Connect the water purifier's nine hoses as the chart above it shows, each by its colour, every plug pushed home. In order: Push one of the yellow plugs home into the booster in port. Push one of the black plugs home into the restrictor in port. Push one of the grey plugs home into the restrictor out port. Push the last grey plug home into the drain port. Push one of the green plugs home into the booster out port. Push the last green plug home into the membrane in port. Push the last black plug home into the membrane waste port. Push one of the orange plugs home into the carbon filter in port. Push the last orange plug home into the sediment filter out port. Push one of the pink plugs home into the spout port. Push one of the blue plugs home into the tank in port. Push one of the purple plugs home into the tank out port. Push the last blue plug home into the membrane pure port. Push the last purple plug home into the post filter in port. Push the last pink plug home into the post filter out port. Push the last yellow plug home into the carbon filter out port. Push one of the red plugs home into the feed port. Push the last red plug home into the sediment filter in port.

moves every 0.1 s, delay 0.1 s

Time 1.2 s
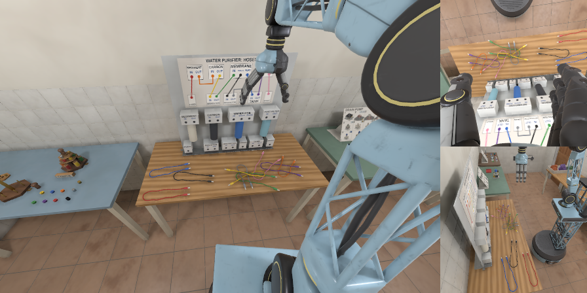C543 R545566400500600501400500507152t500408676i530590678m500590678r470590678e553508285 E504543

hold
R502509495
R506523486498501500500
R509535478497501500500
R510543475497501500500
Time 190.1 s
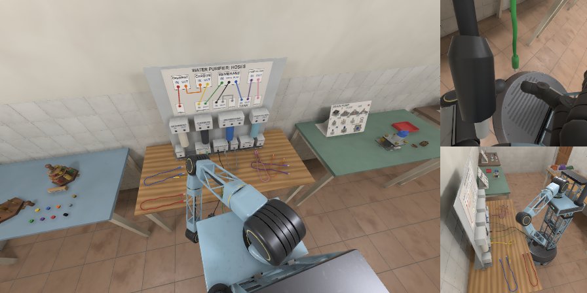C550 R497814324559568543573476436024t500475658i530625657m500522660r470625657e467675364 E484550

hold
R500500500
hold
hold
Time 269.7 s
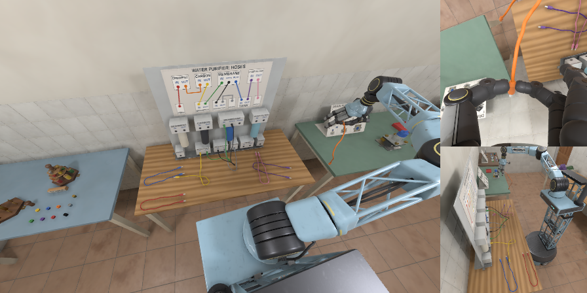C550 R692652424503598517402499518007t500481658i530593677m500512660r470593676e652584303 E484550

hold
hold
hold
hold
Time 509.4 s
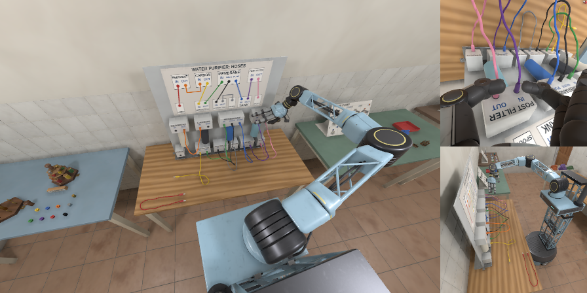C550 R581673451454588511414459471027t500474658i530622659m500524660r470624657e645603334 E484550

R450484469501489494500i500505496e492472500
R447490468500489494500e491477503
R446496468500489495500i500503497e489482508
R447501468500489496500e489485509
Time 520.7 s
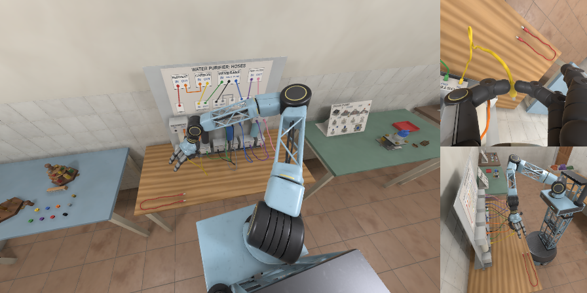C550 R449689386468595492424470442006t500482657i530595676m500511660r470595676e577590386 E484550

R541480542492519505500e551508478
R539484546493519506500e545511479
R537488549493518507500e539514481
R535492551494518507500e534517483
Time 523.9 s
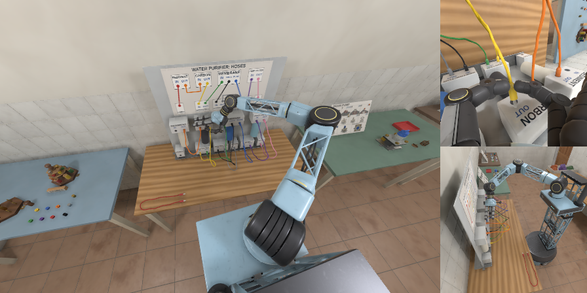C550 R480680440445583496417445501005t500482658i530626656m500510660r470624657e610608373 E484550

hold
R499500501499500500500
hold
R500500500
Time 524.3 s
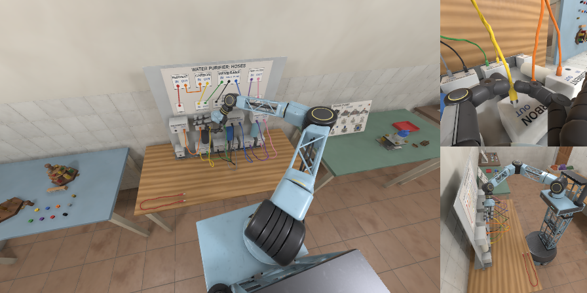C550 R480681441445583493417445502005t500482658i530626656m500510660r470624657e608610375 E484550

hold
hold
R500500499496499499500
R500500498493498499500
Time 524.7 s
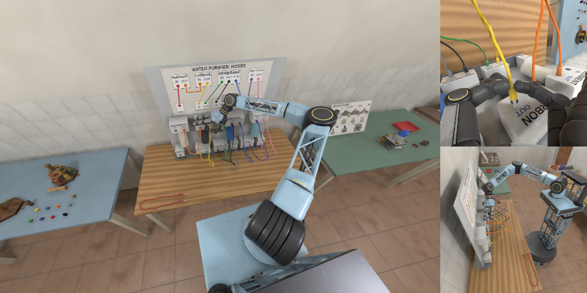C550 R480681441445583492417445502005t500482658i530626656m500510660r470624657e608610375 E484550

R499501498493498500500
R500500498494498500500
R500499498496499500500
hold
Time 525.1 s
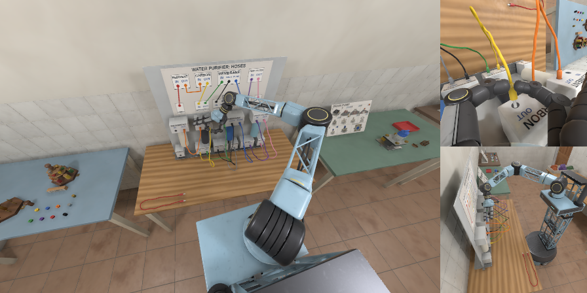C550 R480681440445582483416445505005t500482658i530626656m500510660r470624657e605612377 E484550

hold
R500501500499499500500
R497504501497499500500
R494506502495500500500
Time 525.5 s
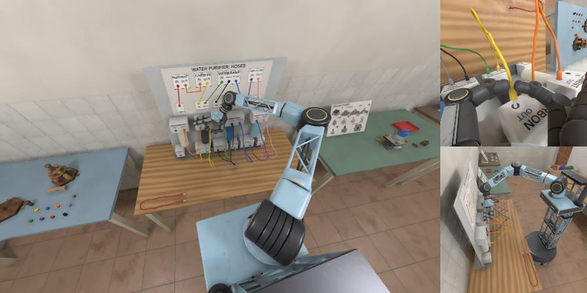C550 R480681440445582481416445505005t500482658i530626656m500510660r470624657e605613378 E484550

hold
hold
R501500500
hold
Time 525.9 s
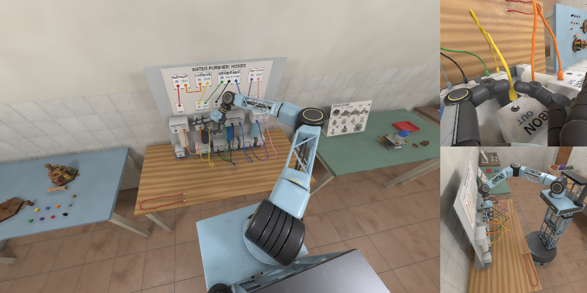C550 R479683440445581478416446508005t500482658i530626656m500510660r470624657e602614380 E484550

hold
hold
R499501502499500500500e499505501
R497502505499501500500e496506503
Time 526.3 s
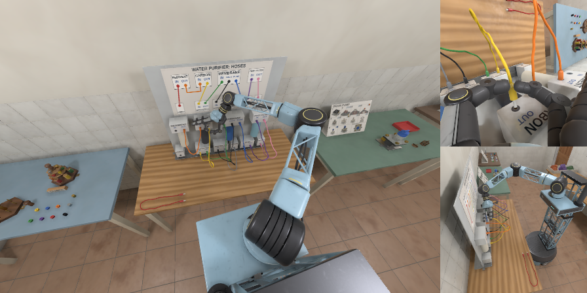C550 R479683440445581478417445508005t500482658i530626656m500510660r470624657e602614380 E484550

R496504505
R496505504r500504495
R496505504r500505494
R497504504499500499500r500505494
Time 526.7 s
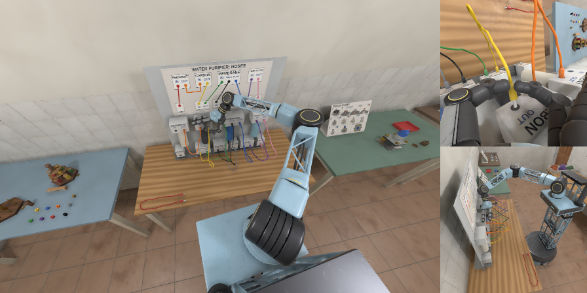C550 R477684442444580478417445508005t500482658i530626656m500510660r470627655e601617381 E484550

R500501504r500506494
R502497504
R503495504
R503494505
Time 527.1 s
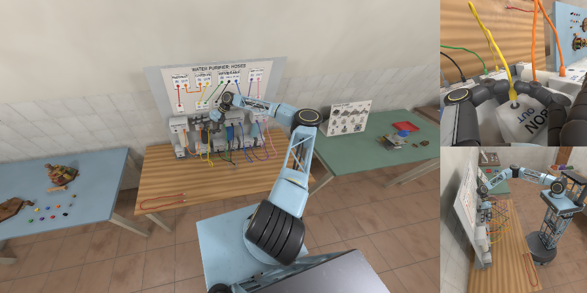C550 R477685443445580477417445509005t500482658i530626656m500510660r470631651e600617382 E484550

R502496508
R500497509
R500498508
hold
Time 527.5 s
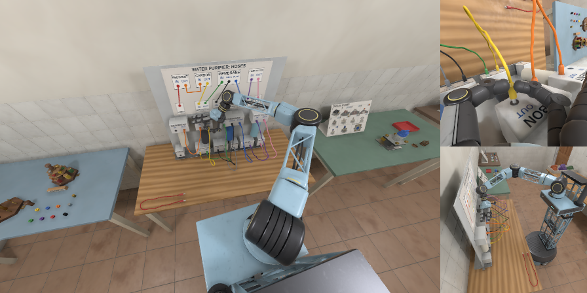C550 R478683445445580477417446509005t500481658i530626656m500510660r470633649e599616382 E484550

hold
hold
R500499505499499499500
R500498505
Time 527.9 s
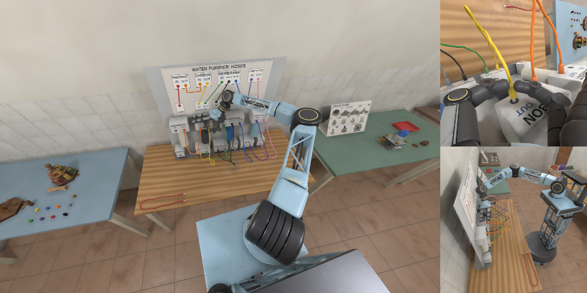C550 R478683445445581478416446509006t500481658i530626656m500510660r470633649e599616382 E484550

R500498505502501499500
R500499505504502499500
R500499506505502500500
R500499507504502500500
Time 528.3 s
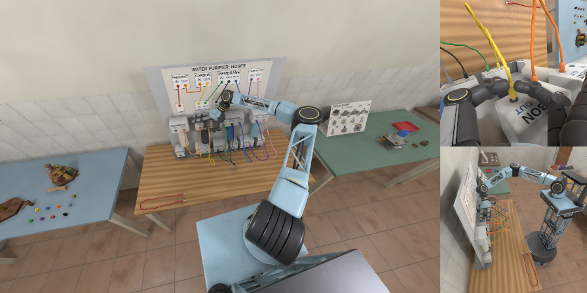C550 R477683446447582481416447509006t500481658i530626656m500510660r470633649e599614382 E484550

R500499507503502500500
R500499508
hold
Rr500494506
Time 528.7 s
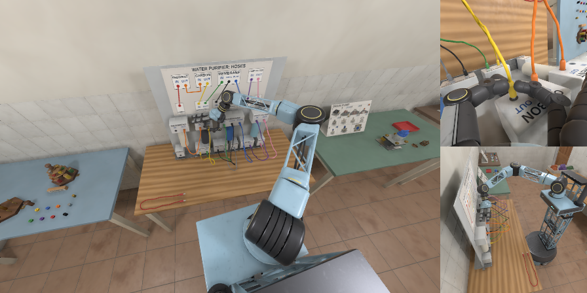C550 R478683447446583485416447509006t500480658i530626656m500510661r470633649e600612381 E484550

hold
hold
R500500503t500504498m500493496r500502498
R501500501t500501500m500499500r500507493e501503500
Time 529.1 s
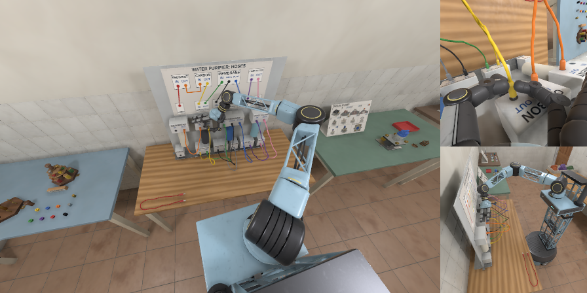C550 R478683447446583485416447509006t500480658i530626656m500510661r470624657e600612381 E484550

Rt500499500m500501500
R501501500502499500500
R500502497505498500500t500498500m500501500
R500502494509498500500t500498500m500501500
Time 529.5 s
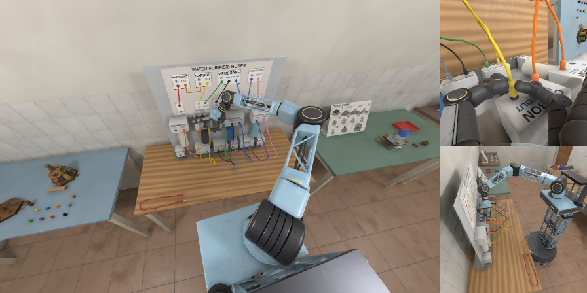C550 R478683446446583486416447508008t500480658i530626656m500511661r470630652e601612380 E484550

R500503493512498500500t500494500m500505500
R500503492513497501500i500499501m500510499r500498503
R500502491513497502500t500497500m500510499r500496504
R501501492512497502500t500501499m500505499r500496504e516498489
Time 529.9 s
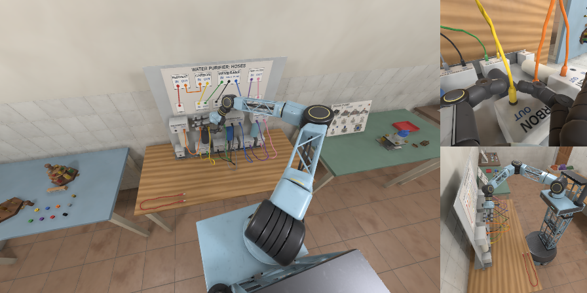C550 R478684443446584499416446494020t500475658i530626656m500518660r470629653e606609377 E484550

R500500494508498502500t500503500m500501500r500497503e512501492
Rt500503500m500499500
Rm500499500
Rm500499500r500499501
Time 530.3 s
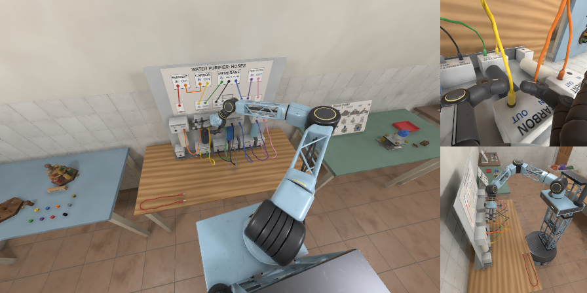C550 R478684441445583506417446487021t500477658i530625656m500521660r470626656e610608373 E484550

R500500500t500501500m500498500
Rt500504500m500495500
Rm500495500
Rt500504500m500495500
Rt500504500m500495500
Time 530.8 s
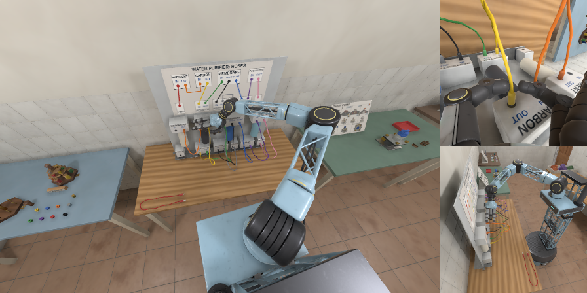C550 R478685442445583506417446487013t500480658i530625656m500516660r470625657e610608373 E484550

Rt500504500m500495500
Rt500504500m500495500
Rt500504500m500495500
Rt500504500m500495500
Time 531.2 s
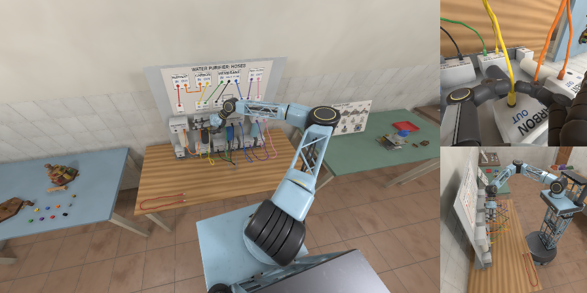C550 R478685442445583506417446487005t500483658i530625656m500512660r470625657e610608373 E484550

Rt500505499m500494499
Rt500500499m500497499
Rt500507495i500497503m500488493r500498502
Rt500514491i500493506m500479486r500494505
Rt500520487i500493506m500472479r500492507
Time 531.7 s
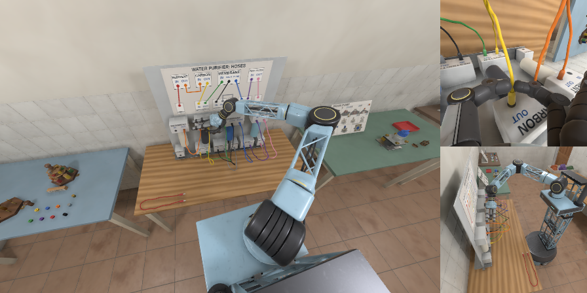C550 R478684442445583506417445487001t500484659i530625657m500509661r470625657e610608373 E484550

Ri500492506r500492506
Ri500492506m500474481r500492506
Ri500492506m500475482r500492506
Rt500516489i500492505r500492505
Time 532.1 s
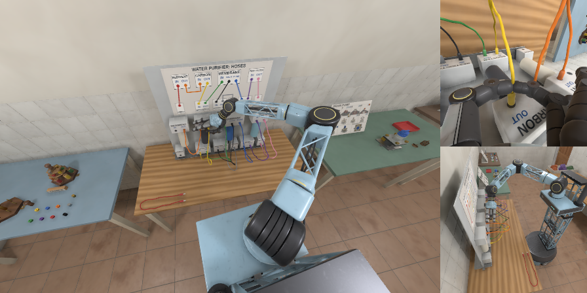C550 R478685442445583506417446487000t500488657i530614665m500506659r470614666e610608373 E484550

Ri500492505r500492505
R500500504i500492505r500493505
R499500508i500492505r500492505
R498500511i500492504r500494503
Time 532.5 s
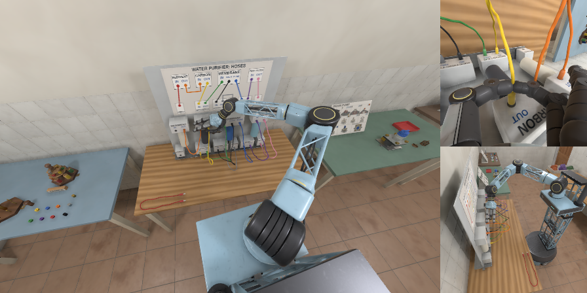C550 R478685442445583506417446487000t500488657i530605671m500506659r470606671e610608374 E484550

R498500513r500500499
R498500515r500500499
R499500516i500496502r500497501
R499499515r500494503
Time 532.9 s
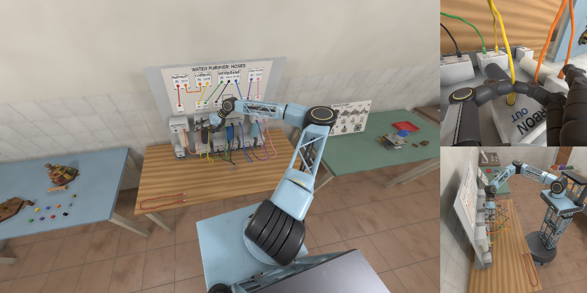C550 R477685445444583505417446485000t500488657i530598675m500506658r470601673e608609376 E484550

Rr500494503
hold
hold
hold
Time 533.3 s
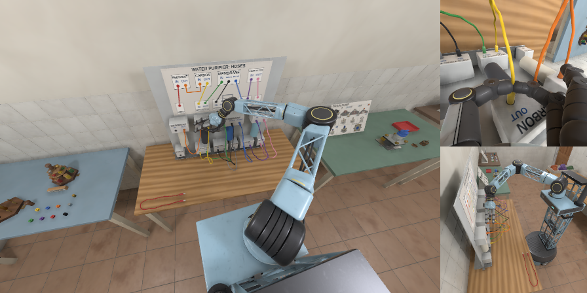C550 R477685445444583506417446484000t500488657i530595677m500506658r470600674e608609376 E484550

R500500510t500514491i500503498m500478485r500498501
R500500506t500503497i500514492m500493494r500506497
R501500502t500490501i500517491m500511500r500519488e500500500
R503498498t500487501i500522486m500518502r500516490e503500498
R507491493t500486502i500518487m500519502r500516489e507494494
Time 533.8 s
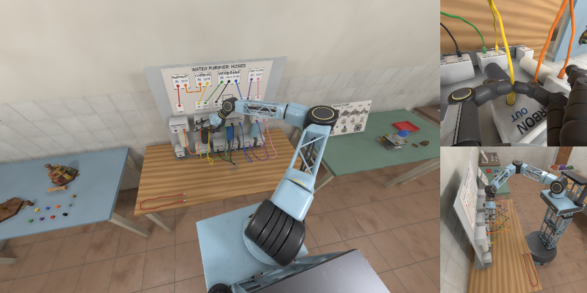C550 R477685444445583506417446486000t500486657i530606671m500508658r470604672e609608375 E484550

R510483485499503499500t500491501i500513490m500512502r500515487e512488489
R506477475501507497500t500496500m500504500r500510492e514483486
R501475469504511495500t500499500m500499500r500505495e511474485
R493478466505513494500t500501500e501458487
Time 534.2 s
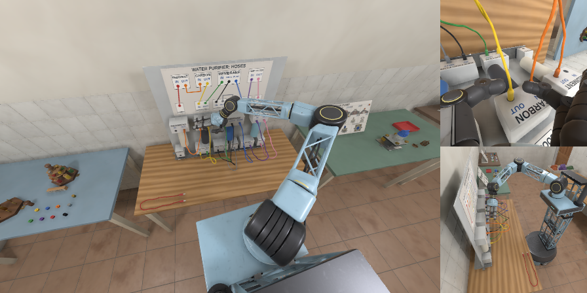C550 R480680439446584508416447489028t500474658i530623658m500525660r470622659e614604370 E484550

R487485465504514494500r500499501
R484490466503514494500
R482495466502514494500e469449499
R479501465502514495500e464462505
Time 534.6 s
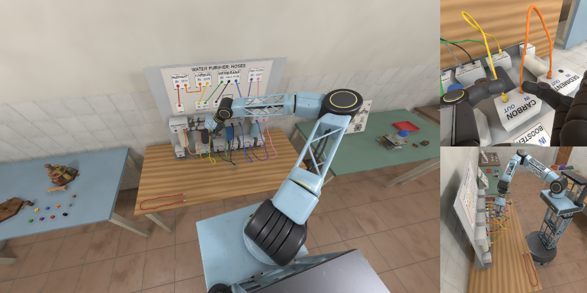C550 R476671423458587525411455506026t500474658i530625657m500524660r470625656e609581366 E484550

R476508463501514496500e460471510
R474515462500514497500e456482515
R472520461499514497500e452493521
R471525463499514498500e447503526
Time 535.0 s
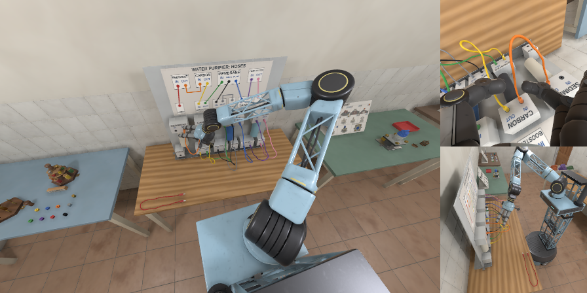C550 R466675407470589535411460524026t500474658i530625657m500524660r470625657e592569370 E484550

R471527465499514498500e444509527
R473530467499515498500e442515527
R474532470499515498500e440521526
R475534472499515497500e438525524
